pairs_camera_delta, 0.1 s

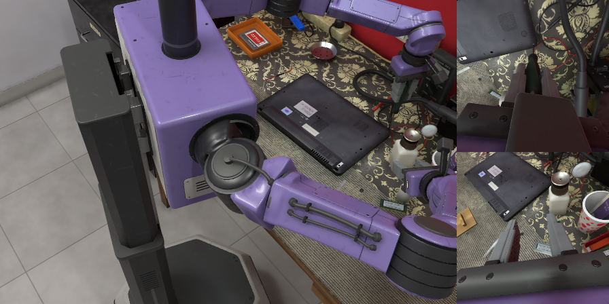R 411 35 1150, -8 -27 96, 99 -9 6, 42. L 453 -151 1319, 0 63 77, 96 -22 18, 23. Base. Camera 1096, -1 -63 -78

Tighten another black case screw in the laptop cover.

R: position x=+0 y=+0 z=+0 | L: position x=+0 y=+0 z=-1 rotation rx=+0.2 ry=-26.4 rz=-32.7 grip=-23 | base forward=+0 left=+0 turn_left=+0.0
